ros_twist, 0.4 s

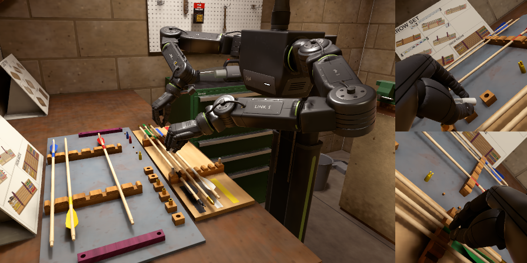R 481 -79 92, -1 0 -100, 100 1 -1, 0, tips 13 37 104, 20 45 105, 5 42 105, -8 35 51, -18 34 46. L 528 147 96, 27 -31 -91, -92 21 -35, 0, tips 12 -30 104, 13 -48 106, 5 -37 58, -8 -34 52, -18 -33 46. Base. Camera 782 861 445, -40 -84 -36, -91 42 1

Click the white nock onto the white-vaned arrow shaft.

right_twist: {linear: {x: 0.000, y: 0.076, z: -0.051}, angular: {x: 0.00, y: 0.00, z: 0.00}}
right_gripper: {position: 0.000}
right_thumb: {thumb_x: 0.000, thumb_y: 0.000, thumb_z: 0.000}
right_index: {index_x: 0.000, index_y: 0.000, index_z: 0.000}
right_middle: {middle_x: 0.000, middle_y: 0.000, middle_z: 0.000}
right_ring: {ring_x: 0.000, ring_y: 0.000, ring_z: 0.000}
right_little: {little_x: 0.000, little_y: 0.000, little_z: 0.000}
left_twist: {linear: {x: -0.047, y: 0.185, z: -0.003}, angular: {x: -0.54, y: 0.11, z: 0.00}}
left_gripper: {position: 0.000}
left_thumb: {thumb_x: 0.000, thumb_y: 0.000, thumb_z: 0.000}
left_index: {index_x: 0.000, index_y: 0.000, index_z: 0.000}
left_middle: {middle_x: 0.000, middle_y: 0.000, middle_z: 0.000}
left_ring: {ring_x: 0.000, ring_y: 0.000, ring_z: 0.000}
left_little: {little_x: 0.000, little_y: 0.000, little_z: 0.000}
cmd_vel: {linear: {x: 0.000, y: 0.000}, angular: {z: 0.000}}
